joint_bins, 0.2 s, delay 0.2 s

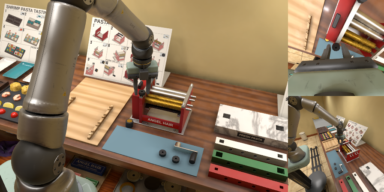R joints -2 29 -11 104 7 48 -43, 543 -63 160, 0 0 -100, 51 -86 0, 35. Torso joints 590. Base. Camera -286 -372 777, 76 28 -59, 35 -94 2

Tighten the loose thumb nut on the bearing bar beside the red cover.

146 128 150 128 114 128 48 82 128 128 128 128
